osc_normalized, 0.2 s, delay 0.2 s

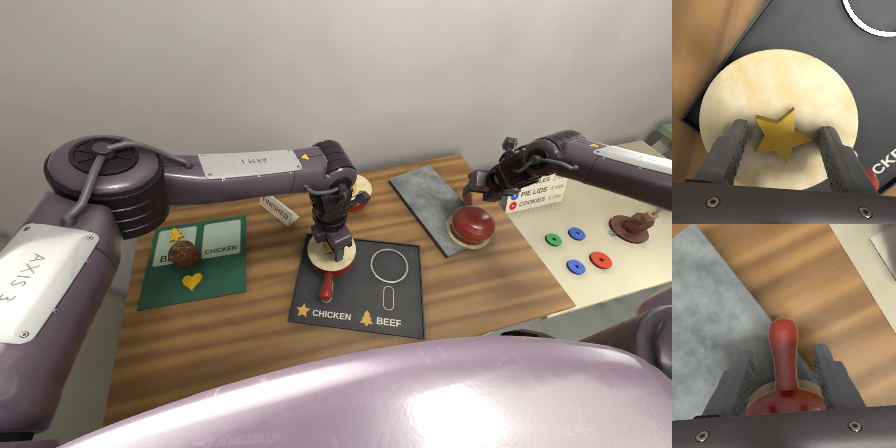R 529 -529 103, 43 -18 -88, -38 -93 0, 47. L 453 -84 86, 0 0 -100, -96 -27 0, 58. Base. Camera 126 -20 690, 54 -12 -83, -22 -97 0

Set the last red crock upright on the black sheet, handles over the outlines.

[0.053, -0.020, -0.096, 0.000, 0.000, 0.000, 0.14, 0.012, 0.043, 0.129, -0.018, -0.023, 0.014, -0.05, 0.000, 0.000, 0.000]
